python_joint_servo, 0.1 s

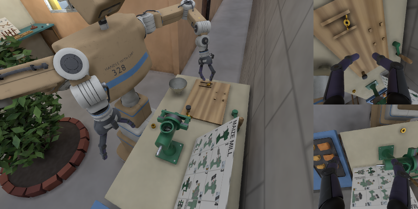R joints 134 47 -114 121 -84 28 69, 329 -318 299, 0 0 -100, 0 100 0, 126, tips 0 -74 146, 0 74 147. L joints 96 71 -111 114 -51 -8 -62, 397 360 127, 32 -22 -92, 92 -16 36, 32, tips 0 24 146, 0 -24 147. Torso joints 512. Base. Camera 656 -426 754, -48 50 -72, 81 58 -14
right.servo_j([2.335, 0.828, -1.990, 2.110, -1.457, 0.493, 1.204])
right.gripper.move(0.126)
right.move_thumb(0.000, -0.074, 0.146)
right.move_index(0.000, 0.074, 0.147)
left.servo_j([1.674, 1.232, -1.937, 1.991, -0.895, -0.136, -1.077])
left.gripper.move(0.032)
left.move_thumb(0.000, 0.024, 0.146)
left.move_index(0.000, -0.024, 0.147)
torso.move(0.512)
base.move(0.000, 0.000, 0.000)

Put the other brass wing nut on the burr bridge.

left.servo_j([1.690, 1.148, -1.943, 1.860, -1.043, -0.076, -0.970])
left.move_index(0.000, -0.025, 0.147)
